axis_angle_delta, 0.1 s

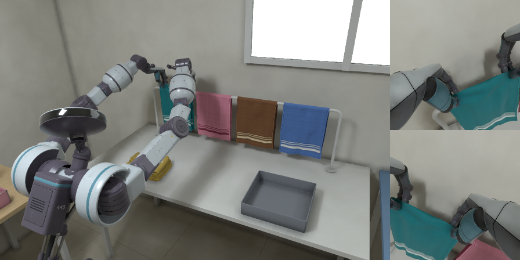R 1082 -14 1198, 18 21 -96, 98 -1 18, 4, tips 22 45 152, 30 68 154, 6 70 154. L 1081 175 1195, 17 -21 -96, -98 0 -18, 3, tips 22 -48 152, 30 -71 154, 6 -71 154. Base. Camera -558 -940 1816, 79 43 -44, 46 -89 -4

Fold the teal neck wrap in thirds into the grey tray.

right position: 0.0 0.0 0.3; gripper: 0.3; thumb: 0.0 -0.1 0.0; index: 0.0 0.1 0.0; middle: 0.0 0.0 0.0
left position: 0.0 -0.1 0.3; rotation: -0.03 -0.93 -0.36 0.1; gripper: 0.2; thumb: 0.0 0.0 0.0; index: 0.0 0.0 0.0; middle: 0.0 0.0 0.0
